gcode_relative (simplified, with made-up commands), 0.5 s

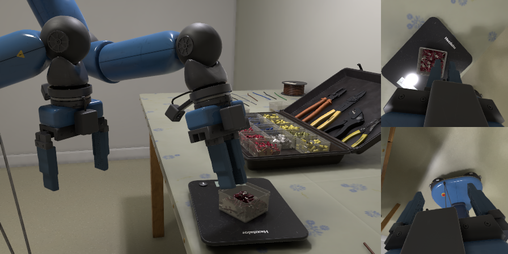R 455 70 78, 0 0 -100, 0 -100 0, 94. L 695 193 84, 37 -8 -93, -21 -98 0, 18. Camera 951 -278 326, -56 78 -28, 81 59 0

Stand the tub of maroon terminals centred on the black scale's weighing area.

T2 G91 G1 X0.7 Y20.1 Z45.0 A0.0 B-0.2 C0.0 S59.6
